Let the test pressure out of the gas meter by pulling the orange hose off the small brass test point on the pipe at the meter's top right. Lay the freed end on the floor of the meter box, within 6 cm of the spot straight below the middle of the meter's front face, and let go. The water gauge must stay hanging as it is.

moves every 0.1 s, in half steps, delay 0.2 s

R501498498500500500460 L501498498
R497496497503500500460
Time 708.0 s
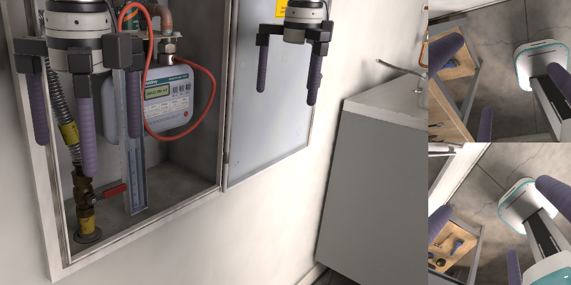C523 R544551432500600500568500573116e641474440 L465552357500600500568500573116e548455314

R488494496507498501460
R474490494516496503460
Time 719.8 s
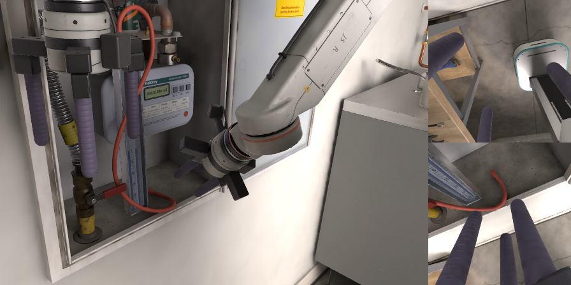C523 R494592415453569554545466582044e585477411 L465552357500600500568500573116e547455314

hold
hold
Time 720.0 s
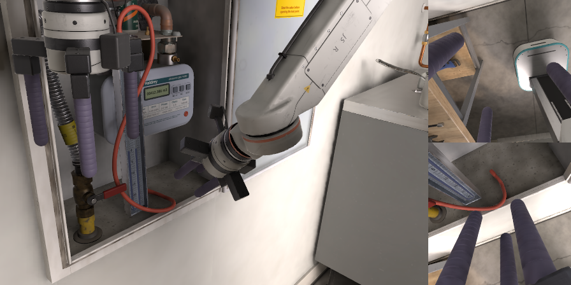C523 R494592415453570554545466582044e585477411 L465552357500600500568500573116e547455314

hold
hold
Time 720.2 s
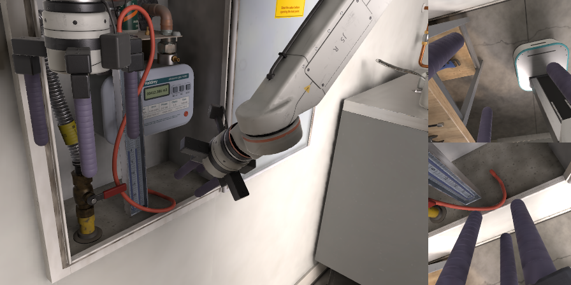C523 R494592414453570554545466582044e585477411 L465552357500600500568500573116e547455314

hold
hold
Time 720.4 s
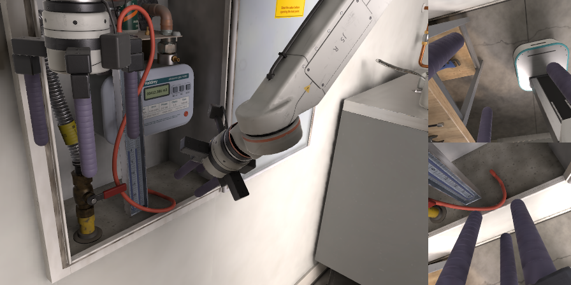C523 R494592414453570554545466582044e585477411 L465552357500600500568500573116e547455314

hold
hold
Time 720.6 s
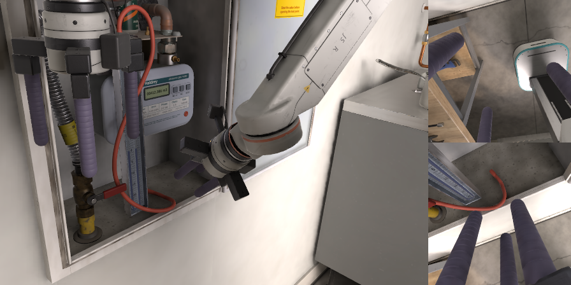C523 R494592415453570554545466582044e585477411 L465552357500600500568500573116e547455314

hold
hold
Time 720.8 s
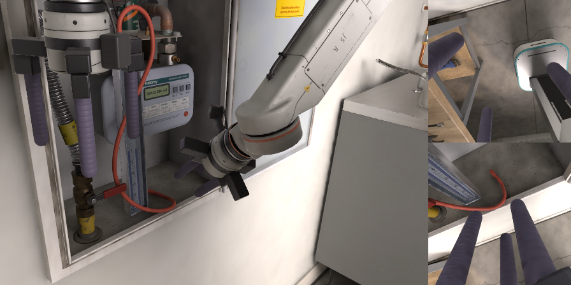C523 R494592414453570554545466582044e585477411 L465552357500600500568500573116e547455314

done
